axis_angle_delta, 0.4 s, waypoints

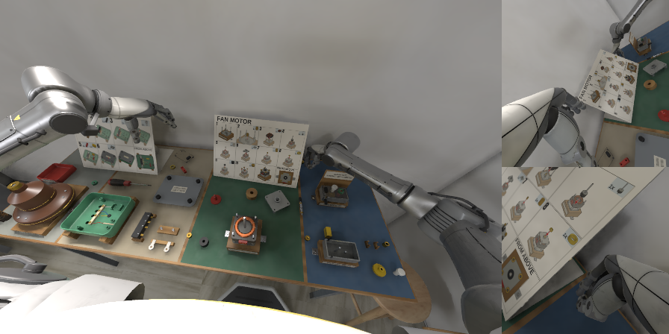R 718 -205 62, -8 5 -99, 91 40 -6, 5, tips 17 38 134, 26 58 135, 6 62 135, -11 45 61. L 541 385 338, 26 8 -96, -71 69 -14, 104, tips 9 10 133, 25 -112 135, 7 -113 135, -11 -113 131. Base. Head 7 49. Camera 133 12 682, 65 8 -75, 13 -99 0

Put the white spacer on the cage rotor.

right position: -1.5 -1.2 9.5; rotation: 0.32 0.13 0.94 0.6; gripper: 0.0; thumb: 0.1 0.8 -0.2; index: -0.2 -0.4 -0.1; middle: 0.0 -0.5 -0.2; ring: 0.0 0.1 -0.1
left position: 0.0 -0.1 0.0; rotation: 0.07 -1.00 0.04 0.1; thumb: 0.0 0.0 0.0; middle: 0.0 0.0 0.0
base: 0.0 0.0 0.0
